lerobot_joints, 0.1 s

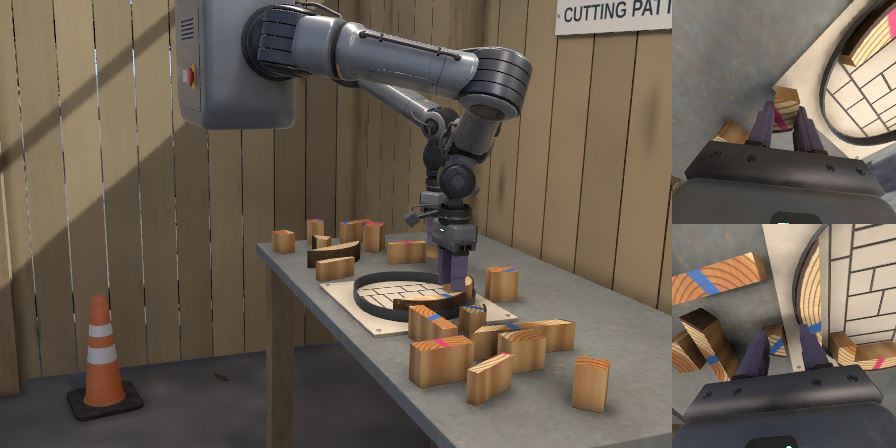R joints 79 43 -109 110 -68 -17 158, 389 -210 101, 0 -1 -100, 4 100 -1, 43. L joints 86 15 -118 73 -61 5 -88, 538 117 103, 0 0 -100, -85 -52 0, 29. Torso joints 568. Base. Camera -337 -1415 520, 36 91 -21, 93 -36 1
{"right_j1.pos": 78.6, "right_j2.pos": 43.0, "right_j3.pos": -108.8, "right_j4.pos": 110.2, "right_j5.pos": -67.9, "right_j6.pos": -17.2, "right_j7.pos": 157.7, "right_grip.pos": 45, "left_j1.pos": 86.4, "left_j2.pos": 15.1, "left_j3.pos": -118.5, "left_j4.pos": 73.4, "left_j5.pos": -60.5, "left_j6.pos": 4.7, "left_j7.pos": -87.9, "left_grip.pos": 31, "t1.pos": 567.9, "forward.pos": 0.0, "left.pos": 0.0, "turn_left.pos": 0.0}

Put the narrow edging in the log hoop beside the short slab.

{"right_j1.pos": 80.0, "right_j2.pos": 49.7, "right_j3.pos": -109.4, "right_j4.pos": 106.6, "right_j5.pos": -65.9, "right_j6.pos": -14.1, "right_j7.pos": 148.4, "right_grip.pos": 45, "left_j1.pos": 84.4, "left_j2.pos": 14.4, "left_j3.pos": -114.1, "left_j4.pos": 81.6, "left_j5.pos": -63.9, "left_j6.pos": -1.9, "left_j7.pos": -69.9, "left_grip.pos": 23, "t1.pos": 567.2, "forward.pos": 0.0, "left.pos": 0.0, "turn_left.pos": 0.0}
